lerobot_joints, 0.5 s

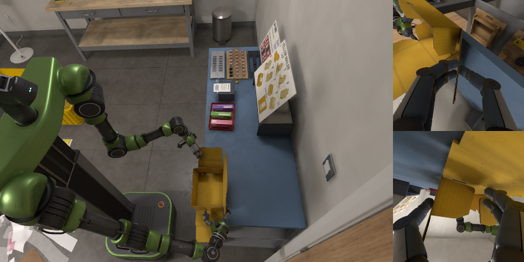R joints 7 23 48 -93 68 -51, 589 -63 842, -17 86 -48, -89 -34 -31, 95, tips 0 -56 145, 12 55 147, -12 55 147. L joints 20 -9 109 11 -78 -88, 502 238 875, 53 -63 -57, 1 68 -74, 0, tips 0 7 144, 12 -7 145, -12 -8 146. Torso joints 667. Base. Camera 620 -424 2155, -10 54 -83, 100 4 -9
{"right_j1.pos": 7.0, "right_j2.pos": 22.6, "right_j3.pos": 47.7, "right_j4.pos": -92.9, "right_j5.pos": 68.5, "right_j6.pos": -50.8, "right_grip.pos": 75, "right_thumb_x.pos": 0.0, "right_thumb_y.pos": -56.4, "right_thumb_z.pos": 145.4, "right_index_x.pos": 11.5, "right_index_y.pos": 55.5, "right_index_z.pos": 146.7, "right_middle_x.pos": -11.5, "right_middle_y.pos": 55.1, "right_middle_z.pos": 147.0, "left_j1.pos": 19.7, "left_j2.pos": -8.9, "left_j3.pos": 108.8, "left_j4.pos": 10.6, "left_j5.pos": -78.1, "left_j6.pos": -87.9, "left_grip.pos": 0, "left_thumb_x.pos": 0.0, "left_thumb_y.pos": 6.7, "left_thumb_z.pos": 143.6, "left_index_x.pos": 11.5, "left_index_y.pos": -7.1, "left_index_z.pos": 144.9, "left_middle_x.pos": -11.5, "left_middle_y.pos": -7.8, "left_middle_z.pos": 145.7, "t1.pos": 667.4, "forward.pos": 0.0, "left.pos": 0.0, "turn_left.pos": 0.0}

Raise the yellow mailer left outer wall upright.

{"right_j1.pos": 7.0, "right_j2.pos": 22.6, "right_j3.pos": 46.0, "right_j4.pos": -91.2, "right_j5.pos": 68.6, "right_j6.pos": -54.5, "right_grip.pos": 75, "right_thumb_x.pos": 0.0, "right_thumb_y.pos": -53.7, "right_thumb_z.pos": 146.2, "right_index_x.pos": 11.5, "right_index_y.pos": 61.1, "right_index_z.pos": 146.1, "right_middle_x.pos": -11.5, "right_middle_y.pos": 55.5, "right_middle_z.pos": 146.9, "left_j1.pos": 20.1, "left_j2.pos": -8.7, "left_j3.pos": 108.3, "left_j4.pos": 11.4, "left_j5.pos": -78.1, "left_j6.pos": -88.1, "left_grip.pos": 4, "left_thumb_x.pos": 0.0, "left_thumb_y.pos": 11.2, "left_thumb_z.pos": 144.4, "left_index_x.pos": 11.5, "left_index_y.pos": -11.1, "left_index_z.pos": 145.5, "left_middle_x.pos": -11.5, "left_middle_y.pos": -11.9, "left_middle_z.pos": 146.3, "t1.pos": 666.7, "forward.pos": 0.1, "left.pos": 0.0, "turn_left.pos": 0.0}
